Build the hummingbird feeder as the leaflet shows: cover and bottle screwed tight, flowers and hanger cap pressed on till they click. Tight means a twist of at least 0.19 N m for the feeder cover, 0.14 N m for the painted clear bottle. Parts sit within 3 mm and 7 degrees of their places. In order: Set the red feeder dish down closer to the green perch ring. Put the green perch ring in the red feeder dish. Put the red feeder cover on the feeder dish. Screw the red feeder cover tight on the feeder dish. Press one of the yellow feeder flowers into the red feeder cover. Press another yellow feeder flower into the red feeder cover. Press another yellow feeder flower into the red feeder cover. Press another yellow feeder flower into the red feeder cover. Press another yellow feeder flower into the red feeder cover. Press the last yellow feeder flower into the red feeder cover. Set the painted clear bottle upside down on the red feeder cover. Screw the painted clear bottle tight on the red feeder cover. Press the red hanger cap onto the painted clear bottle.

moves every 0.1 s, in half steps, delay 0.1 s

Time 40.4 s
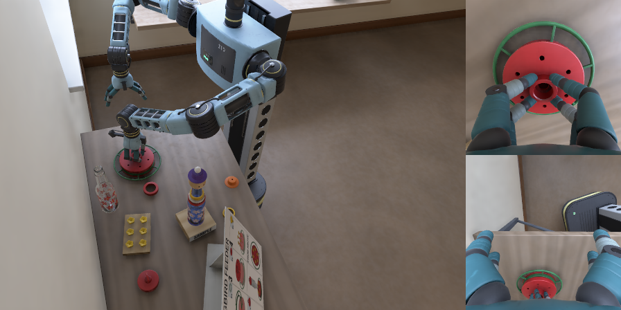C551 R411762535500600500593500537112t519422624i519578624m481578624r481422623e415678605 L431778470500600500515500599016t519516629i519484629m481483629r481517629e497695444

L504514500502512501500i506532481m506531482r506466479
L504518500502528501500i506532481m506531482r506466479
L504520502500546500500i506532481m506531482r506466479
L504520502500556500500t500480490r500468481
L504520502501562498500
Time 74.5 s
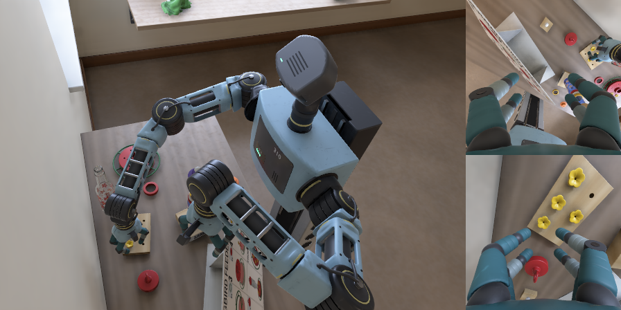C551 R444772375500600500573500568035t518474631i519526631m481525631r481475631e471692443 L503688342500600500419500558072t519544631i519456631m481456631r481544631e562652298

R502536502500498500500
R502546502
R502544502
R502538502
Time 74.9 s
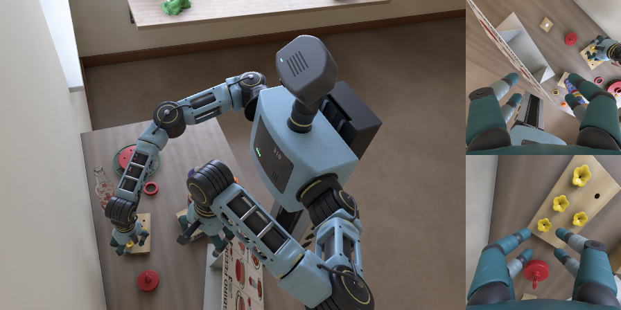C551 R444776375500600500573500568035t518474631i519526631m481525631r481475631e472695441 L503688342500600500419500558072t519544631i519456631m481456631r481544631e562652298

R503532503
R502520502
hold
hold
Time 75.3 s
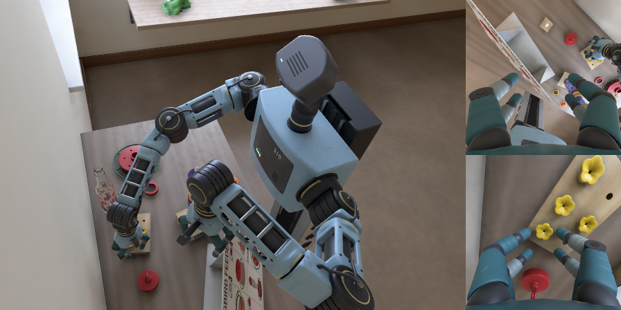C551 R444783375500600500573500568035t518474631i519526631m481525631r481475631e474699440 L503688342500600500419500558072t519544631i519456631m481456631r481544631e562652298

hold
Rt500512500i500488500m500489500r500511500
Rt500506499i500491498m500493499r500508499
Rt500512496i500482494m500484495r500517495
Rt500515494i500476490m500477491r500523490
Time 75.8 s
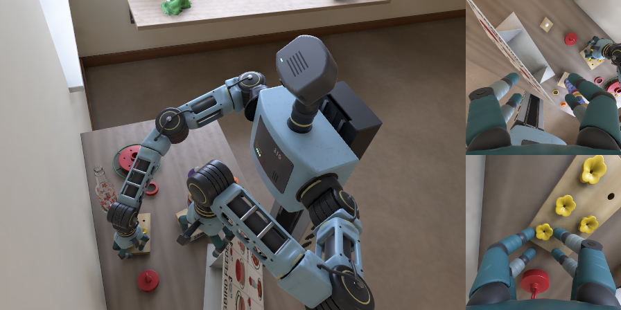C551 R444783375500600500573500568022t518481631i519520631m481519631r481481631e474699439 L503688342500600500419500558072t519544631i519456631m481456631r481544631e562652298

Ri500478491m500480492
Rm500488495r500511495
hold
hold
